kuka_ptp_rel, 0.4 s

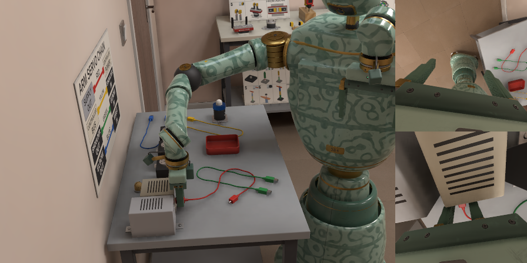R joints 89 46 -92 77 112 -94 116, 573 -325 36, 0 -1 -100, -83 -56 1, 30. L joints 145 35 -108 105 161 -109 100, 437 146 347, 0 0 -100, 0 -100 0, 110. Torso joints 261. Base. Camera 1422 345 829, -73 -50 -47, -54 84 -6

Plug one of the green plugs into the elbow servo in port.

R: PTP_REL {A1 1.39, A2 0.89, A3 -0.20, A4 2.64, A5 1.05, A6 -1.51, A7 2.26}
L: PTP_REL {A1 0.03, A2 0.04, A3 0.01, A4 0.08, A5 -0.01, A6 0.02, A7 0.02}
